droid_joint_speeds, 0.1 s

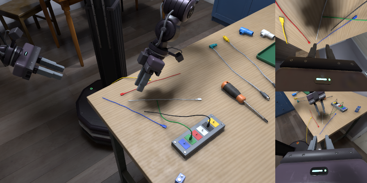R joints 69 22 -71 73 -67 26 -149, 500 83 159, -26 77 -58, 95 32 0, 28. L joints 57 96 -83 119 -34 4 40, 428 331 77, 42 -38 -83, 88 40 26, 31. Torso joints 725. Camera 951 473 605, -67 -19 -72, -23 97 -4

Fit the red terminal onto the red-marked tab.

[0.00, 0.00, 0.00, 0.00, 0.00, 0.00, 0.00, 0.75, -0.22, -0.06, -0.27, 0.13, 0.68, 0.08, 0.70, 0.72, 0.000]
